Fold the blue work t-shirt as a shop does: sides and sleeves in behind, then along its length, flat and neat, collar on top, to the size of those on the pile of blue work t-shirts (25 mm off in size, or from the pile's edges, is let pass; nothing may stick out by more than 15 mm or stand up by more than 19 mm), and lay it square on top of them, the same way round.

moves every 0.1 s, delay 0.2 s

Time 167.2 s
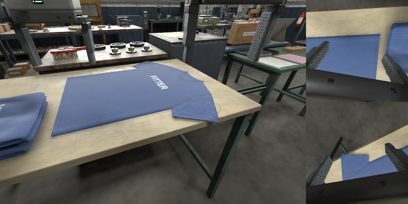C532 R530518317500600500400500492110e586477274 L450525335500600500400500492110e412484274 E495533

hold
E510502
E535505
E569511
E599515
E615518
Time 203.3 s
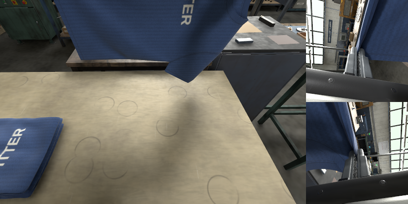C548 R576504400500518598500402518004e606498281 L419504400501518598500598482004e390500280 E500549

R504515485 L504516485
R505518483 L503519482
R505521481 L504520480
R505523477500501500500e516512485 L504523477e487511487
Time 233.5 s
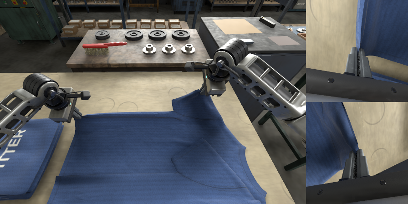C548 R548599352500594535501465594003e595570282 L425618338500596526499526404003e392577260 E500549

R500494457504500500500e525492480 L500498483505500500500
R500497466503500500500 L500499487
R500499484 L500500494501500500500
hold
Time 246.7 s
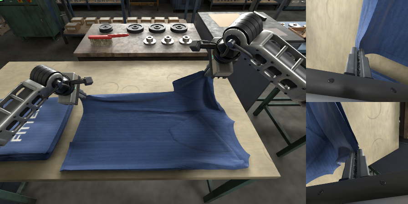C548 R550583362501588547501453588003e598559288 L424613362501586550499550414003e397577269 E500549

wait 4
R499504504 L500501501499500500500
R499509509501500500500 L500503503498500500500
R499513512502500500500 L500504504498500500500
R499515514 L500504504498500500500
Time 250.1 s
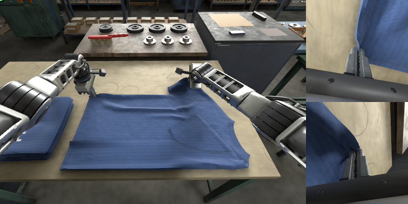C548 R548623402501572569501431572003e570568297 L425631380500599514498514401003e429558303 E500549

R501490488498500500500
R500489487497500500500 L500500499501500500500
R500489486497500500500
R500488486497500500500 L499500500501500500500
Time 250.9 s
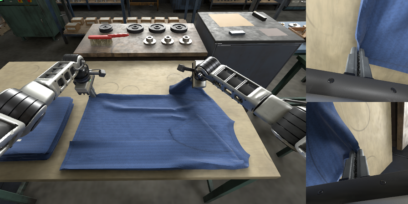C548 R548615392501576565501435576003e581569292 L425631380500599517499517401003e425562300 E500549

R500484482496500500500 L500499498502500500500
R500484482496500500500 L500499498
R500483482496500500500 L500499498502500500500
R500482481495500500500 L500498498504500500500
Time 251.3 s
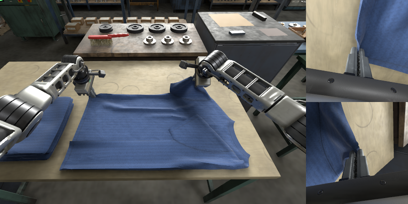C548 R548608384501580560501440580003e587568290 L425631379500598519499519402003e423565298 E500549

R500480481496500500500 L500493494508500500500e481520478
R500478482497500500500 L499488489512500499500e473524468
R499478481497500500500 L498483483514500499500
R500480481496500500500 L499481479514500500500
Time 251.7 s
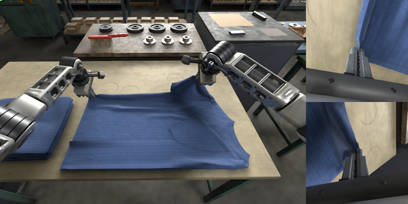C548 R548599376501583555501445583003e591565289 L425629378500597526499526403003e417570292 E500549

R500485481497500500500 L501485478513500500500
R500492480497500500500 L501491478512500500500
R500502478 L500498478511500500500
R500509477 L501505478509500499500
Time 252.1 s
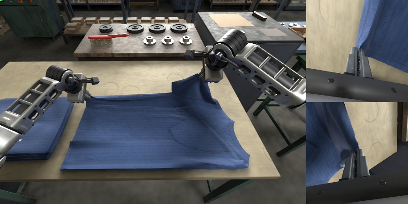C548 R548591367501586552501448586003e595563288 L424623369500589545499545411003e404578275 E500549

R500516476499500500500 L501510477508500499500
R500521476 L500512477507500500500
R499523476 L500513478507500500500
R500523475499500500500e507512482 L500512481507500500500
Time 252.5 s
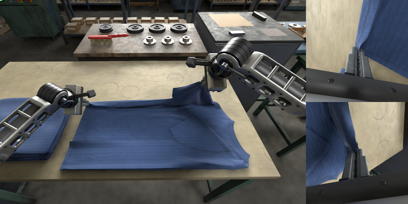C548 R548594357501587550501450587003e600565283 L424624359501582558500558418003e396581261 E500549

R500522475 L499509486506500500500
R500520477 L500505489505500500500
R499519477 L500503492
R500519477 L500502494501500500500
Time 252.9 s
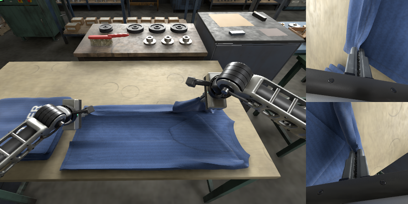C548 R548604346501587549501451587003e603569275 L424629351501575566500566425003e393582249 E500549

R500518478 L500501495501500500500
R500518479 L499502495501500500500e502503492
R500517479 L499502496501500500500e503504493
R500516481 L501501496501500501500e505505493
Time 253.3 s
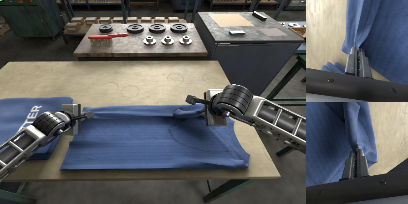C548 R548612336501587549501451587003e606571268 L424630348501573568500568427003e393582245 E500549

R500514483 L502500497502500500500e515513489
R500513483 L501501496501500500500e525521484
R500512484 L499501495e527521485
R500511486 L499501495e525517487
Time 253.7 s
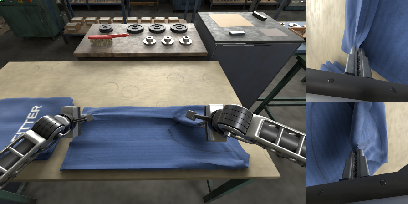C548 R548620328501587549501451587003e608573262 L425630346501572569499569428003e396586241 E500549

R499509487 L499501496e521513490
R499508488 L499501497e516509493
R500508489 L500501497e509505495
R500507490e504496499 L500500497e504502496
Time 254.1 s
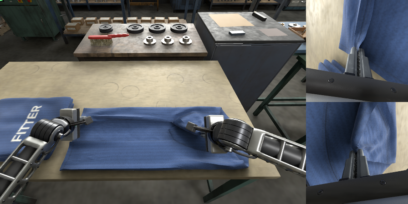C548 R547624321500587549501451587003e610574258 L424631344501572569499569428003e407593236 E500549

R499505492e507486510 L500500497e505502496
R500504493e508480517 L500500498e508504496
R501503496e505486512 Le506503498
L500500499
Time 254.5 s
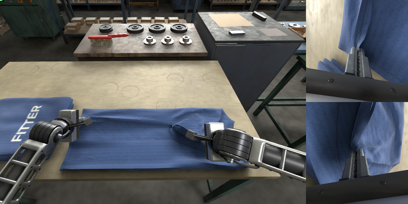C548 R547627317501587549501451587003e611571258 L424631343501572570499570428003e410595234 E500549

hold
hold
hold
hold
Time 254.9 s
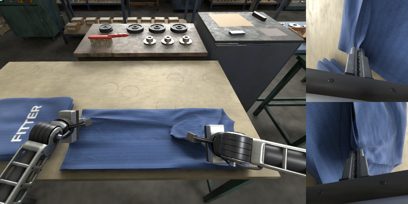C548 R547628316500587549501451587003e613567261 L424631342501572569499569428003e411596233 E500549

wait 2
R500501497499500500500 L499501498499500500500
R500502495 L499501496498500500500
R500503494498500500500 L499500495498500500500
R500502495 L499500495498500500500
R500501496498500500500 L500500496498500500500
